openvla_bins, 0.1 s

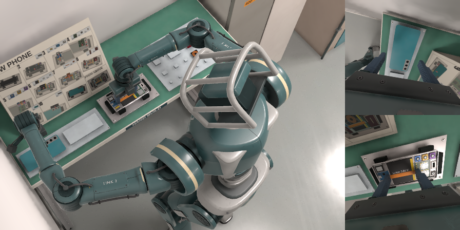R -181 -76 1910, -3 44 90, 80 -52 28, 66. L -481 113 1763, -4 44 90, -59 -73 34, 88. Base. Camera 1725, 4 -44 -90

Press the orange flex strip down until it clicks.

128 127 127 128 127 128 154 128 128 128 128 128 128 203 128 128 128
